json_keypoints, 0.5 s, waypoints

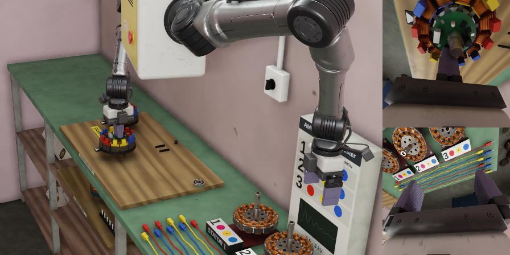R 301 -446 1134, 0 0 -100, 0 -100 0, 94. L -66 388 924, 0 1 -100, 97 24 0, 0. Base. Camera -350 -1648 1893, 24 88 -42, 97 -24 4
{"right": {"points": [301.3, -446.6, 1253.7, 301.3, -389.5, 1133.8, 301.3, -503.5, 1133.7]}, "left": {"points": [-65.7, 387.2, 1043.8, -55.9, 390.3, 923.8, -75.3, 385.6, 923.8]}, "base": [0.0, 0.0, 0.000]}

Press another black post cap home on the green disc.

{"right": {"points": [301.3, -446.8, 1254.6, 301.3, -389.7, 1134.6, 301.3, -503.7, 1134.6]}, "left": {"points": [-65.6, 387.4, 1045.7, -47.3, 391.6, 925.7, -84.3, 382.6, 925.8]}}
